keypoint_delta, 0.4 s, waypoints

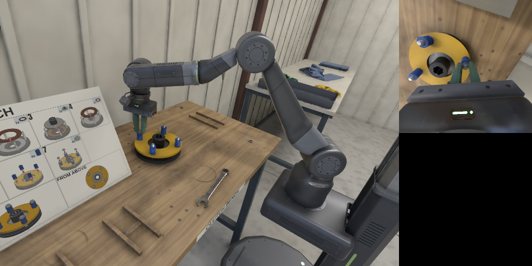R -167 452 774, 0 100 0, -96 0 29, 16. Base. Camera 536, 7 49 87, 99 -13 0

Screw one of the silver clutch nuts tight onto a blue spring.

R500500499515500496486500506
